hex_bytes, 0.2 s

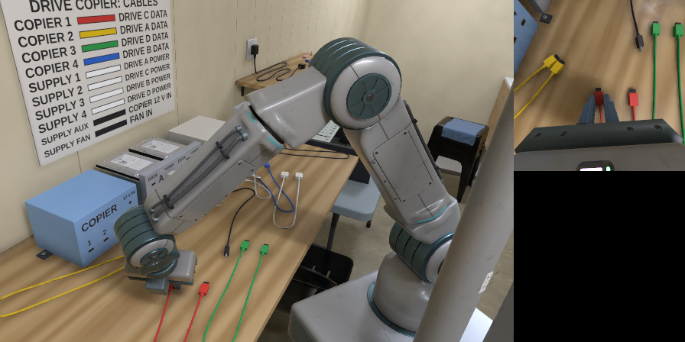R -134 533 528, 3 88 48, 100 0 -6, 15. Base. Camera 548, 3 47 88, 100 -6 0

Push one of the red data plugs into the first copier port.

800800800800800800FFF800800800
